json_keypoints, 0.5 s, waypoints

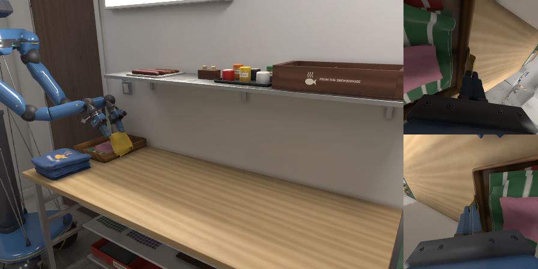R 662 57 144, 60 -19 -78, -73 26 -63, 2. L 701 157 142, 51 -40 -76, 73 -27 63, 4. Base. Camera 1651 -1607 724, -23 93 -30, 97 24 -2
{"right": {"points": [589.8, 79.3, 237.5, 670.0, 54.0, 151.2, 653.8, 59.8, 137.2]}, "left": {"points": [640.3, 205.2, 233.2, 710.0, 153.9, 149.2, 692.9, 160.3, 134.4]}, "base": [0.0, 0.0, 0.000]}

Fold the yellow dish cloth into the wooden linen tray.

{"right": {"points": [547.3, 92.8, 217.3, 628.3, 67.2, 131.8, 613.4, 72.5, 118.7]}, "left": {"points": [598.4, 220.3, 212.1, 669.5, 167.8, 129.9, 651.1, 174.9, 113.4]}, "base": [0.0, -0.1, 0.000]}
